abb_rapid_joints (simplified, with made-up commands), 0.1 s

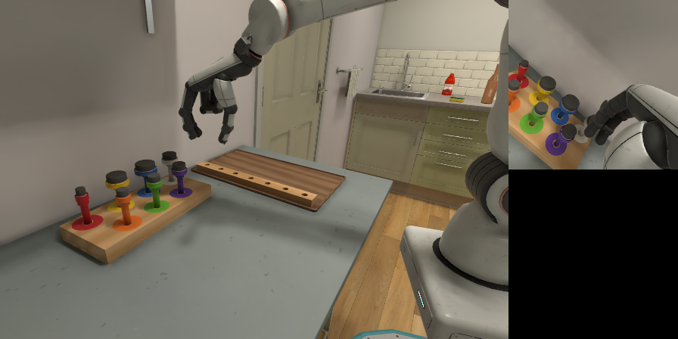R joints 4 6 99 -13 41 -7, 686 -25 1057, 5 0 -100, 99 -11 5, 55, tips 21 28 177, 34 104 178, 9 104 178, -14 58 93, -31 56 84. Torso joints 441. Base. Camera 405 593 1248, 24 -89 -39, -96 -27 3
MoveAbsJ [3.9,5.6,99.3,-12.9,41.1,-6.6], v10, fine, tool0;
g_MoveTo 54.9;
Set_thumb [21.1,28.2,176.6];
Set_index [33.9,104.4,178.1];
Set_middle [8.9,104.3,177.5];
Set_ring [-14.3,58.2,92.9];
Set_little [-31.0,56.3,83.6];
Set_torso [441.0];
Set_base [0.0,0.0,0.0];

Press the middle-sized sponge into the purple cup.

MoveAbsJ [4.7,2.3,102.3,-12.3,42.3,-8.5], v200, fine, tool0;
g_MoveTo 54.6;
Set_thumb [21.2,28.2,176.6];
Set_ring [-14.3,57.3,93.6];
Set_little [-29.9,55.3,84.2];
